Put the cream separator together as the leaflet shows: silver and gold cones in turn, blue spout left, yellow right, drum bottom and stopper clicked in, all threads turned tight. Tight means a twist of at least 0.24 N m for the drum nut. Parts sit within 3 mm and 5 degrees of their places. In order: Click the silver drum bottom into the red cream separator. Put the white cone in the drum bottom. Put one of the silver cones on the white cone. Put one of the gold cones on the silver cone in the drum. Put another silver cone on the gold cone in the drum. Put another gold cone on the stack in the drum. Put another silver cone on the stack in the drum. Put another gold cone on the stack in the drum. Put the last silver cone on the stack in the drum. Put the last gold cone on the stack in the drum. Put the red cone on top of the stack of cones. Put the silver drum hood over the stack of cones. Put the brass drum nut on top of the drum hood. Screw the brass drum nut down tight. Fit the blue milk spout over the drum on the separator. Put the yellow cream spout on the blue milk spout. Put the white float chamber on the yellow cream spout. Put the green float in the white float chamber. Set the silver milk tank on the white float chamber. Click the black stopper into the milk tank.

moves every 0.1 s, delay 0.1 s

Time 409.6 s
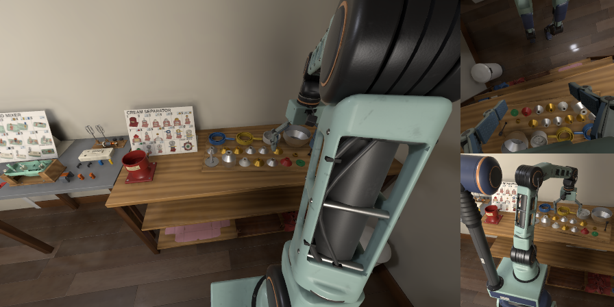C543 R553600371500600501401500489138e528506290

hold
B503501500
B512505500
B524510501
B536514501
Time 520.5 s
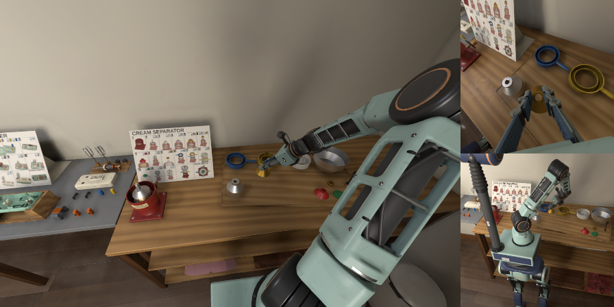C543 R531643390452581534557500582026e568524304

R446489489500496501500
R446489489500496500500
R446490489500496500500
R446490489500496500500e479492500
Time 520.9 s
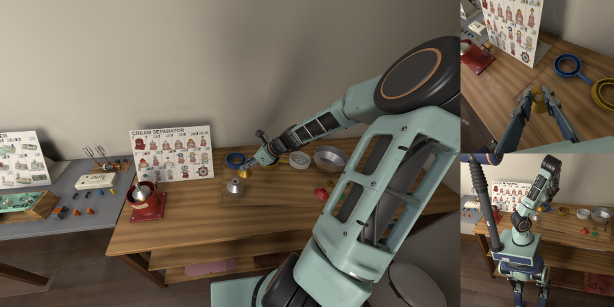C543 R507638385450581531552500585026e558519304

R446489489500496500500e479493501
R446489488499496501500
R446489488500496501500
R447490489500496500500
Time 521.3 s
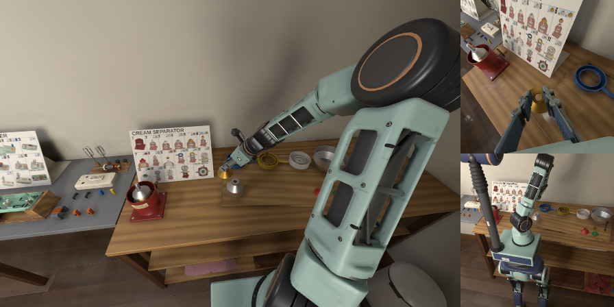C543 R484634380448581528547500588026e547515304

R446490489500496500500
R446490489500496500500
R447489489500496501500
R447489489500496501500
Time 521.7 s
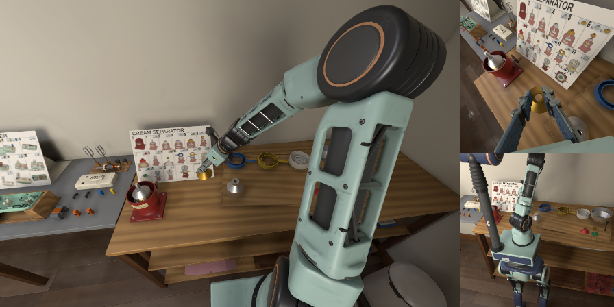C543 R460629375447581524542500591026e534513305

R446490489500496500500
R446490490501496500500
R446490489501497500500
R446490489500497500500
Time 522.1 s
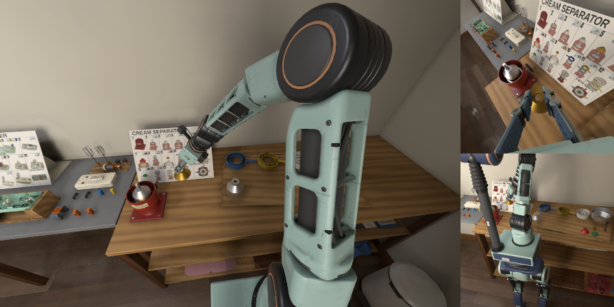C543 R436625370446581521536500593026e520513304

R445492489500496500500
R446494489500496501500
R445496489500496501500e471509505
R446501489501496501500e469512506
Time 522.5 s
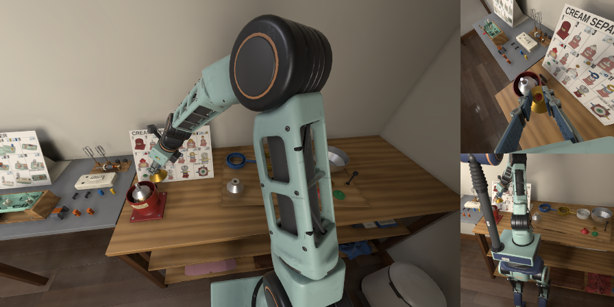C543 R412622365444581517531501595026e506515305

R450506490501497501500e469513505
R463512492501498501500e476513507
R480515496500499500500e485511508
R493511499
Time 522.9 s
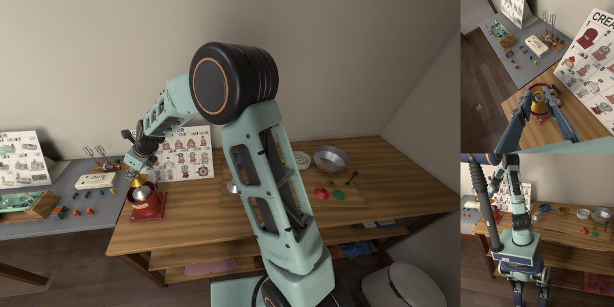C543 R396627361444581516527500596026e495521308

R499504500
hold
hold
R497509500
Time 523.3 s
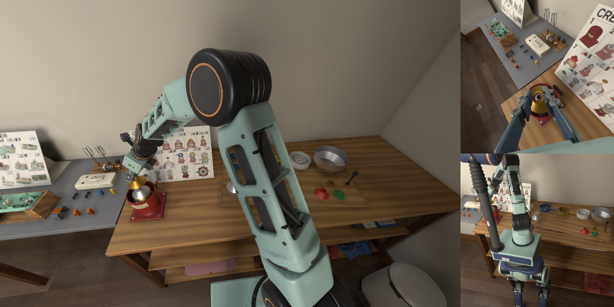C543 R396628361444581516527500596026e495522309

R494518500
R495521500
R498519500
R500517500
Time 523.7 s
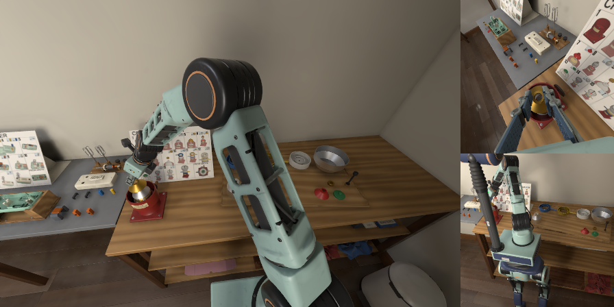C543 R394636361444581516527500596026e492526312

R500517500
R500517501
R500515500
R500509501
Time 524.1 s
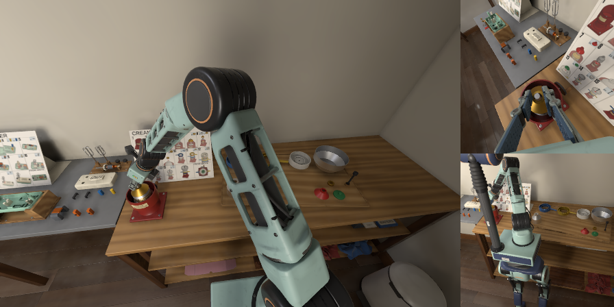C543 R394643361444581516527500596026e491529316

hold
hold
hold
R500499500501500500513
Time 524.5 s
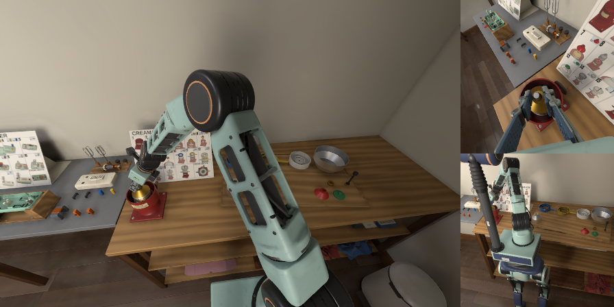C543 R394644361444581515527501596026e491530316

hold
hold
hold
hold
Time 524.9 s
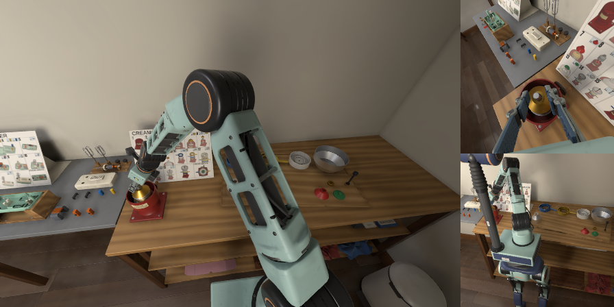C543 R394644361444581516527500596040e491529316

hold
R504489500
R510477501
R525471502
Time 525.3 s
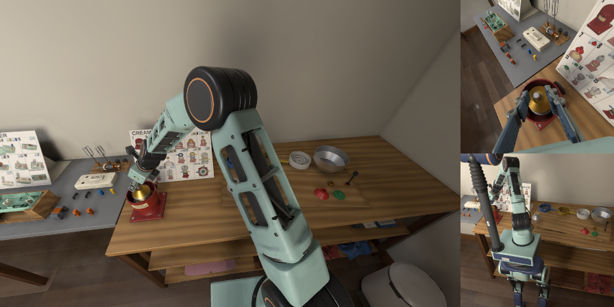C543 R396639361444581516527500596040e493526314

R540474503
R550483504
R555492504
R556499504
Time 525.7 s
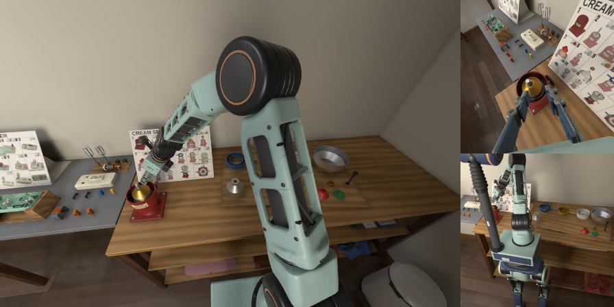C543 R416631363444581517528499596040e510518311

R557503504e548496504
R557506504499499500500e548500505
R556508504
R554510504
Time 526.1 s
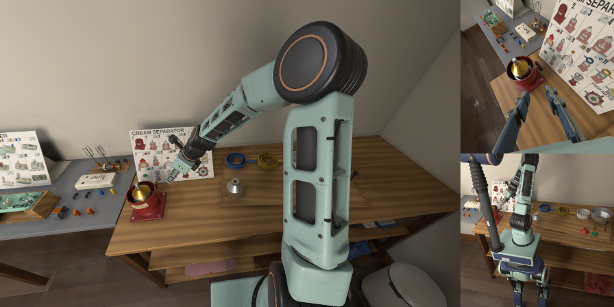C543 R441633365443581516527500596040e530517312

R555510504
R556510504
R555510504
R554511504
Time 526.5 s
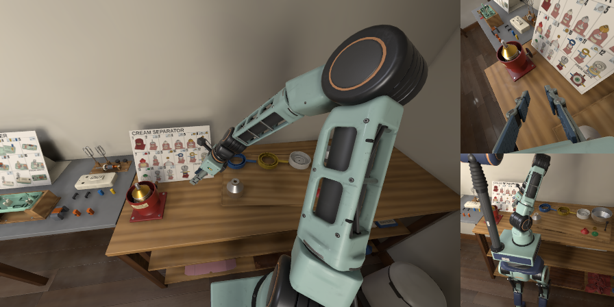C543 R465637367443581516527500596040e547519310

R555511504
R555510504e535509491
R555510505500500500500e533509491
R555510505e529509490
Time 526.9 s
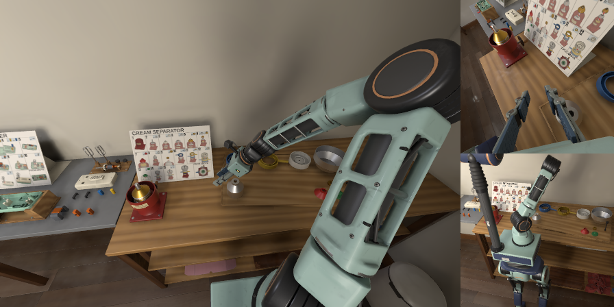C543 R489642369443581516527500596040e562522306

R555510505
R555510504
R555510505
R555510505
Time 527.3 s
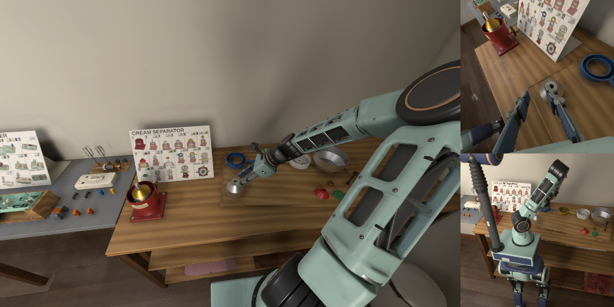C543 R513646371443581516527500596040e573526302

R555510505e522513493
R555511504e523515493
R556510504
R555510505
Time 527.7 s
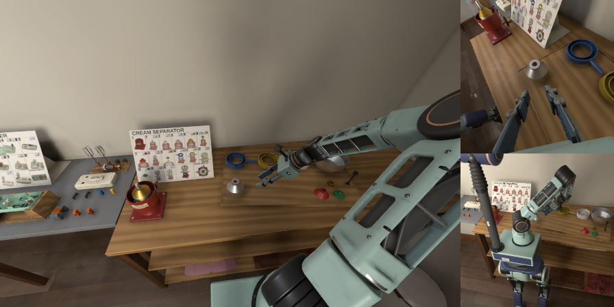C543 R537651373443581516527500596040e583533299

R555510505
R555510505
R555510505e519521498
R555511504
